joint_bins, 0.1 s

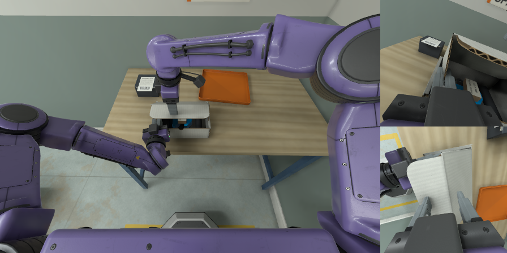R joints 131 -1 57 80 -27 -81 -3, 509 58 204, 16 0 -99, 99 0 16, 60. L joints 96 34 48 125 -148 -118 173, 528 138 98, 99 11 -13, 12 -98 14, 6. Torso joints 696. Base. Head 0 54. Camera 122 0 602, 58 0 -81, 0 -100 0

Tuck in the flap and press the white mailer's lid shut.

124 127 126 126 125 131 127 162 128 128 128 128 128 128 128 11 128 128 128 128 128 128
